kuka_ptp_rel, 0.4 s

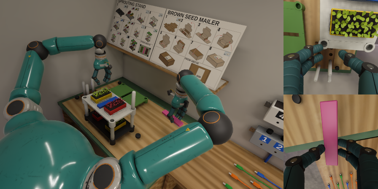R joints 146 72 -109 90 118 -86 61, 544 -240 193, -1 0 -100, 94 -33 -1, 23, tips 0 -20 145, 12 21 147, -12 21 147. L joints 143 75 -94 93 116 -96 39, 516 229 241, 0 0 -100, -99 16 0, 31, tips 0 25 145, 12 -24 146, -12 -24 147. Torso joints 374. Base. Camera -109 -415 768, 71 42 -57, 55 -83 8

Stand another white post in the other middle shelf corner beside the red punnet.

R: PTP_REL {A1 -0.11, A2 -0.06, A3 -0.03, A4 -0.04, A5 -0.01, A6 0.08, A7 -0.02}
R: GRIP(8.6)
L: PTP_REL {A1 -3.95, A2 8.88, A3 -3.39, A4 -1.79, A5 -4.11, A6 1.95, A7 -12.34}
L: GRIP(31.8)
